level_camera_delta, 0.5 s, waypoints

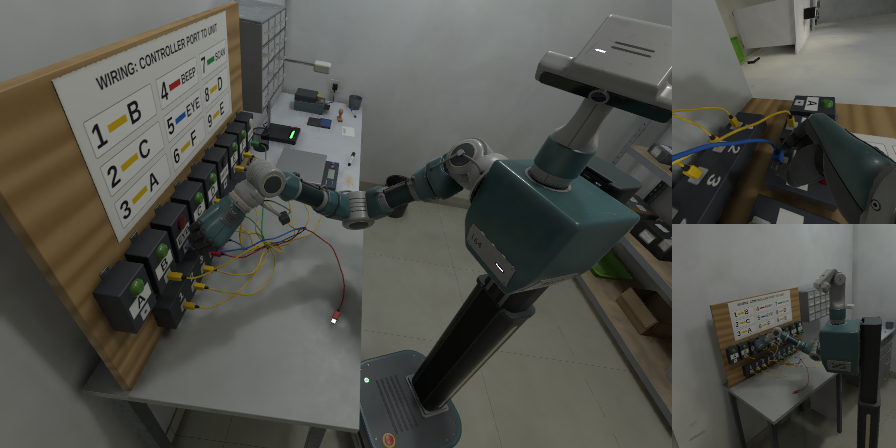R -238 559 520, -72 69 7, -10 -1 -100, 4, tips 16 33 124, 16 60 125, 7 45 63, -10 42 56, -22 42 51. Base. Camera 1562, 10 65 76, 99 -15 0

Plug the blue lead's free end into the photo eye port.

R495500502500500500496t502524491i505476490m500500501r500500500l500500500 B500500500
